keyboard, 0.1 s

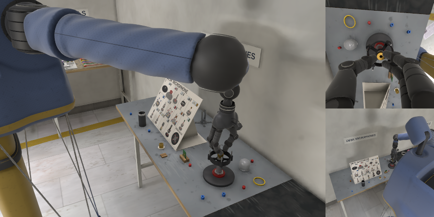R 234 642 890, -3 100 -2, -91 -4 -40, 13, tips 0 -19 176, 15 17 178, -15 17 178. Base. Camera 797, -1 45 89, 100 3 0

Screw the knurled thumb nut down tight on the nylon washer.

> w1 q11
